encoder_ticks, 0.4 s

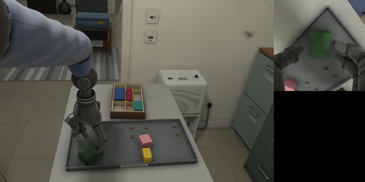R joints 123 40 -127 125 -64 11 48, 628 -215 85, 1 0 -100, -52 85 0, 68, tips 0 -46 177, 15 44 178, -15 44 178. Torso joints 610. Base. Camera 574 -820 677, 29 80 -53, 95 -31 6
3443,2498,600,3471,1320,2175,2599,68,0,-46,177,15,44,178,-15,44,178,610,0,0,2048

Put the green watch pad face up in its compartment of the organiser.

3387,2509,632,3465,1299,2137,2593,68,0,-46,177,15,45,178,-15,45,178,612,0,0,2048
